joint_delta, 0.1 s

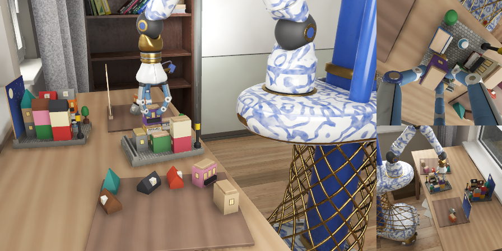R joints -16 36 -37 117 35 38 -140, 459 -103 121, 1 -1 -100, -10 99 -1, 32, tips 0 -35 146, 16 10 146, -16 10 146. Torso joints 531. Base. Camera 617 835 447, -26 -89 -37, -96 28 -1

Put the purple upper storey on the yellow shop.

R506506507500505493496485t500513496i496491497m503491497 B500500500
